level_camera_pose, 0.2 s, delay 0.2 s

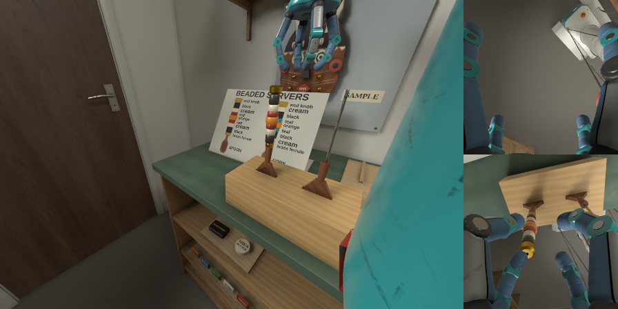R 138 -28 352, 1 100 0, -11 0 -99, 49, tips 0 -30 123, 30 0 123, 0 32 123, -30 0 123. L -390 -169 37, 0 100 0, 66 0 75, 126, tips 0 73 123, 73 0 123, 0 -73 123, -73 0 123. Base. Head -49 26. Camera 1104, 0 44 90, 100 0 0
R535493338501600500489500401049t500500500i500500500m500500500r500500500 L403458259500600500566500575126t500500500i500500500m500500500r500500500 B500500500 E500500

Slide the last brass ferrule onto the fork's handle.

R545506346501600500479500402051t500499500i502500500m500500499r498500500
